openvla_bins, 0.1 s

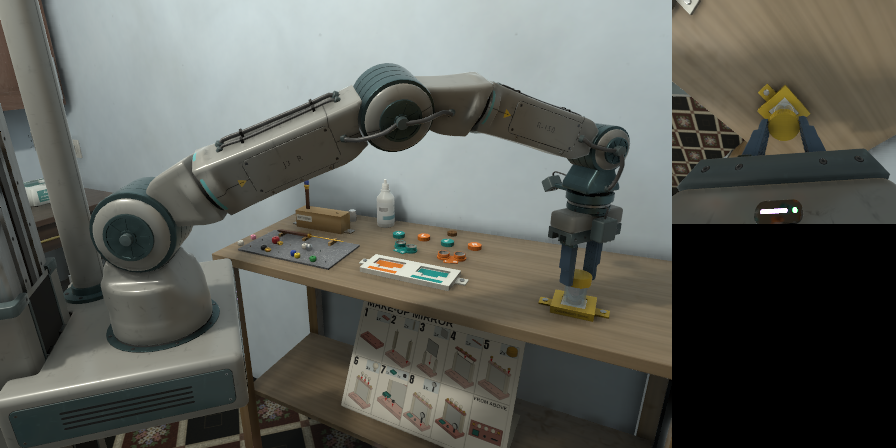R 421 89 782, 5 94 33, 93 -16 33, 42. Base. Camera 432, -5 -94 -34

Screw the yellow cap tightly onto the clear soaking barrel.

128 128 128 130 166 142 74 128 128 128
